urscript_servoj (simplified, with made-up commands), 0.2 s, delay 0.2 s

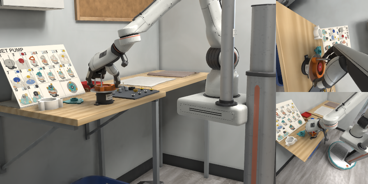R joints -66 11 118 -82 54 46, 429 409 938, 39 -42 -82, 74 67 1, 67, tips 21 6 177, 21 127 178, 9 61 105, -14 57 91, -30 56 83. Torso joints 462. Base. Camera -777 1357 1174, 71 -68 -18, -70 -72 -2
servoj([-1.1567, 0.1948, 2.0568, -1.4347, 0.9379, 0.8049])
rq_move(130)
set_thumb([0.021, 0.006, 0.177])
set_index([0.021, 0.127, 0.178])
set_middle([0.009, 0.061, 0.105])
set_ring([-0.014, 0.057, 0.091])
set_little([-0.030, 0.056, 0.083])
set_torso([0.462])
set_base([0.000, 0.000, 0.0000])

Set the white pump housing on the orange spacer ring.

servoj([-1.1111, 0.1265, 1.9654, -1.2478, 0.8739, 0.5625])
rq_move(131)
set_thumb([0.021, 0.007, 0.177])
set_ring([-0.014, 0.057, 0.094])
set_little([-0.030, 0.055, 0.084])
set_base([0.000, 0.000, -0.0001])
